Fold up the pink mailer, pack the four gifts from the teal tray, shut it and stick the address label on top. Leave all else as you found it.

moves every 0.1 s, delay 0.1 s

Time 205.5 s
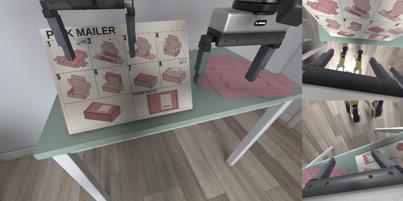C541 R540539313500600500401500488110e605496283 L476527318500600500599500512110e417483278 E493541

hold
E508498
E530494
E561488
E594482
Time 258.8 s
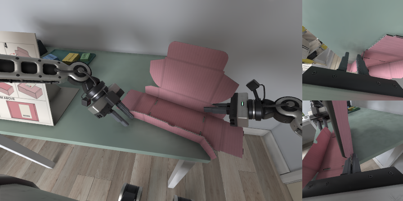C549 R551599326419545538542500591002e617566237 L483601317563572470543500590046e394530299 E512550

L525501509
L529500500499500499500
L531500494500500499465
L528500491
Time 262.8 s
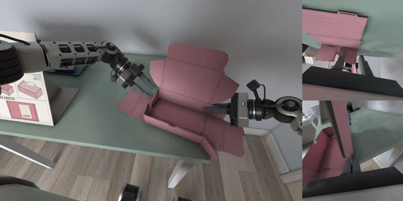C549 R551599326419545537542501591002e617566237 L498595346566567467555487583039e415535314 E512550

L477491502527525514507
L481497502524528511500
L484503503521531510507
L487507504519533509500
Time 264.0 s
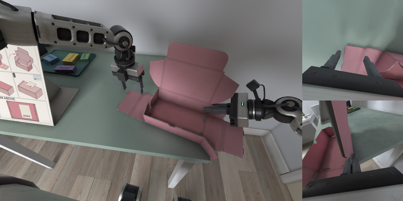C549 R551599326419545537542500591002e616566237 L482600351506600498590493457070e420521316 E512550

L500500500
L500500500
L501508499
L502519497499499500500
L503518497
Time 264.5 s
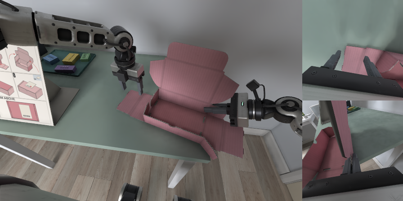C549 R551599326419545537542501591002e616566237 L482603350506600497590493457070e421523317 E512550

L505509497500499500500
L507502497
L509502496
L508499496500500501500
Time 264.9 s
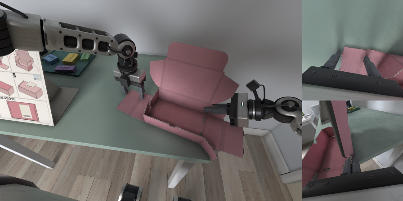C549 R551599326419545537542501591002e616566237 L483606349505600498591494458071e423524317 E512550

L506495497501500503500
L507488498500501499500
L507483497497501493500
L509480496495500488500
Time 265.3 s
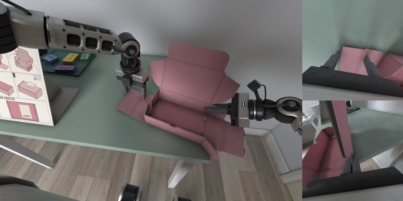C549 R551599326419545537542500591002e617566237 L484603349503600498591496458071e423522317 E512550

L512477495494500486500
L516477493494501487500
L521478490495501488461
L506484492e490495495
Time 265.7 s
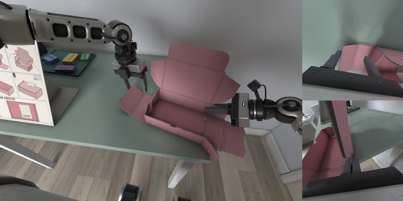C549 R551599326419545537542500591002e617566237 L488593347519598491589479459070e418521315 E512550

L481494496499501498460e482495491
L461503499500500502483
L457507497501500503492
L461515496502500504500
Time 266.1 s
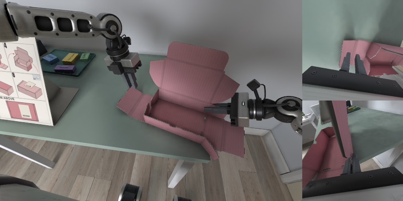C549 R551599326419545537542500591002e617566237 L479590345521597490588477459007e408520310 E512550

L468521497502500504500
L480527498501500503500
L492533498
L498526499
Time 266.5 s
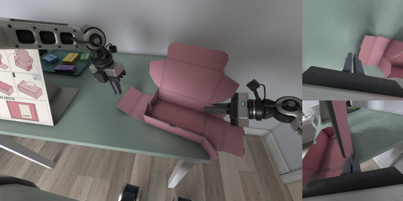C549 R551599326419545537542501591002e617566237 L467600344516598493589482459007e404524308 E512550

L500512500500500500503
L500502501500500500503
hold
hold
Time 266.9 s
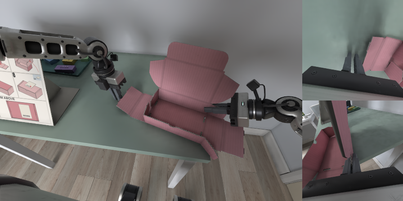C549 R551599326419545537542501591002e617566237 L467605344516598492589482459009e404526308 E512550

hold
L506499496499499498500
L512497492498499495503
L514487492496499491500e495498496
L515477493494500487519e492496494
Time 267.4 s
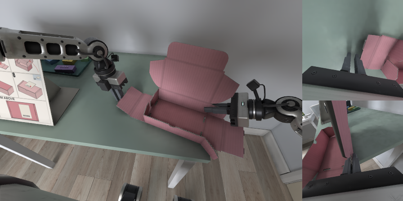C549 R551599326419545537542501591002e617566237 L471603341523597490588475460012e403525307 E512550

L520475491493500485500
L524479489493500484518
L525484489492500483500
L526490489492500482513
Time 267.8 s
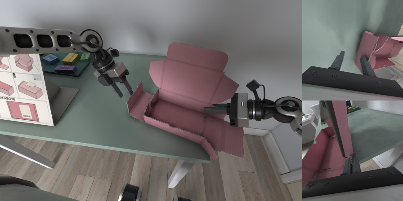C549 R551599326419545537542501591002e616566237 L480594337545587480579451464049e401527306 E512550

L529496487492500482500
L533499486493500484500
L537500484497500491500
L537500485502500498485e516497512
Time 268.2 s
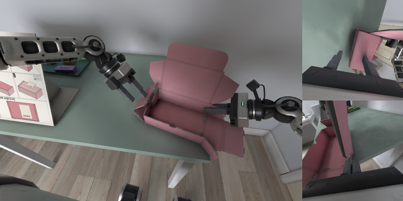C549 R551599326419546537542501591002e617566237 L494592331562573473567432470062e403533307 E512550

L530501489507500505500
L520502494512499509483
L512503499515498511500
L507505502516498511500
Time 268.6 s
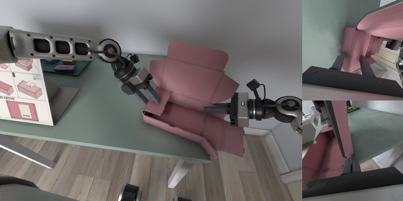C549 R551599326419545537542500591002e617566237 L504592328554583485574445461045e409525312 E512550

L505506504516497511500
L505506504515497511500
L505507505516496510500
L504507506517496509496
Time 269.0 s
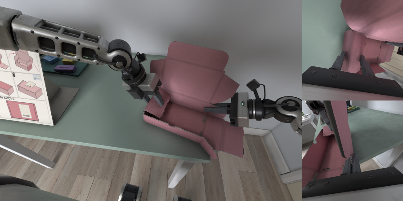C549 R551599326419546538542500591002e617566237 L506594329541591508582467454045e417517315 E512550

L504507506517496508500
L505507507517495506493
L504508509517494505500
L505509510518495503491
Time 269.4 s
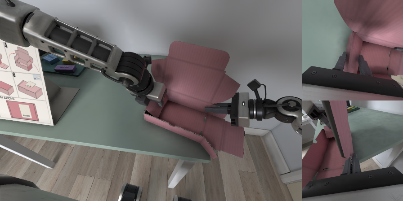C549 R551599326420546538543500590002e617566237 L506597332529589534588489455036e426515318 E512550

L503509512518495501500
L503510513518496499490
L501509514518497496490
L501509516517498494490
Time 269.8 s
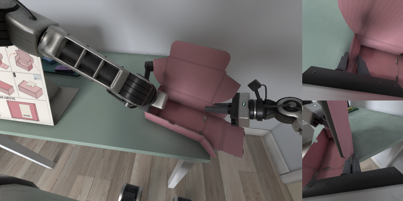C549 R552599327420545540544499590002e617566237 L507597336528576558590499457026e430521320 E512550

L499512514511498496490
L497516510504497499490
L497516509501496501490
L497516508500496502490
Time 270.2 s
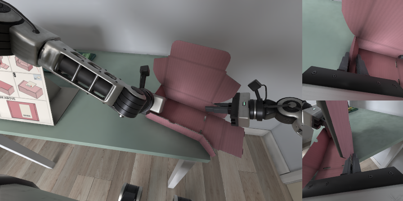C549 R552599327421545540545499589003e617566237 L507597337533569564590498456021e428524320 E512550

L497515508500496502490
L498514508501496502490
L498514508501496502490
L498513507501496502491
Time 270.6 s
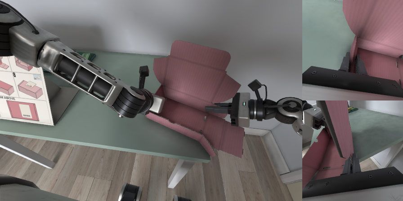C549 R552599327421545540545499589003e617566237 L506597338533569564590498456017e427524319 E512550

L499513507501496502492
L499512507501496502492
L500512507501496502492
L500512506501496502493
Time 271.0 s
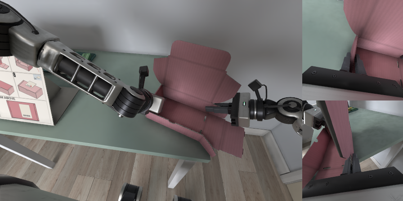C549 R552599327421545540545499589003e617566237 L506597338533570564590498456013e427524319 E512550

L500511506501496502493
L501511506501496501494
L501511506501496501494
L501511506502496502494
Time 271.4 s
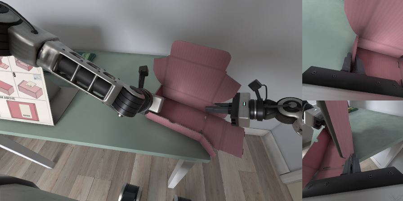C549 R552599327421545540545499589003e617566237 L506597338533570564590498456011e427524319 E512550

L501511506502496502494
hold
hold
hold
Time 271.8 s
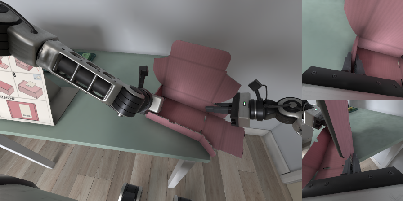C549 R552599327421545540545499589003e617566237 L506597338533570564589499455010e427524319 E512550

hold
hold
hold
hold
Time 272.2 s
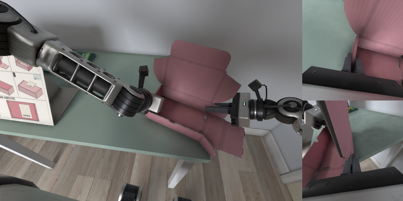C549 R552599327421545540545499589003e617566237 L505598338533570563589499455009e427524319 E512550

L502511505501495501509
L502512506502495502500
L500518506504497507509
L499524507506498511509
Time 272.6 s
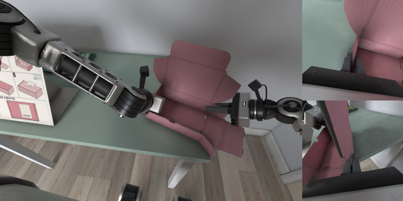C549 R552599327421545540545499589003e617566237 L506598338529569566590504457014e430524320 E512550

L498526507504498509509
L499527506500498504509
R501502502500500500500 L501495500499500499509
hold
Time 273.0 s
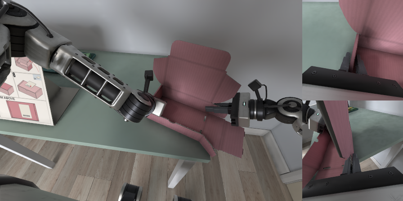C549 R552599327420545540545499589003e617566236 L505599338526569567589509456018e432524320 E512550

R501502501
hold
hold
L500500502495499500510
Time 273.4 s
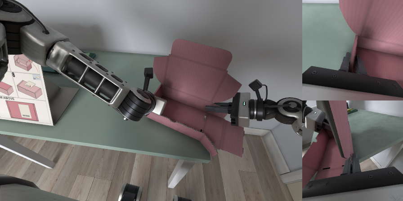C549 R552599327420544541545499589002e617566236 L506598338526569568590509456017e432524320 E512550

L500501502490498500500
L500502502488498500500
L501503502488499499500
R500502498499498499500 L502503506
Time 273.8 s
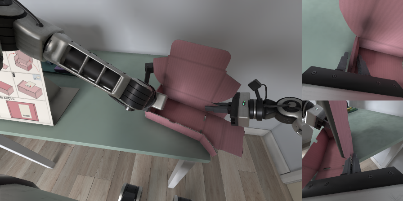C549 R552599327421545541545499589002e617566237 L506598339525579556590501457028e430521319 E512550

R498502497499497499500 L504503509
R497503496499496499500 L505503510501500500492
R497503495499496499500 L504503510
R498503496 L502502507
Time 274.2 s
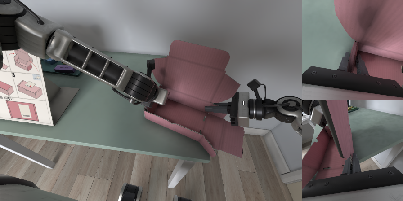C549 R551599327420546539543499590002e617566237 L508599342526579555590500457020e431521320 E512550

R498503497499497499500
R499503497
hold
hold
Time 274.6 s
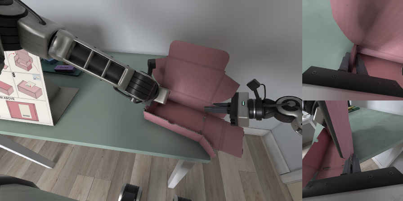C549 R551599327420546538543500590003e617566237 L508600343526579556590500457020e431521320 E512550

hold
L498499502507501497491
L498498502512503494480
R500503498 L498499501509502496500
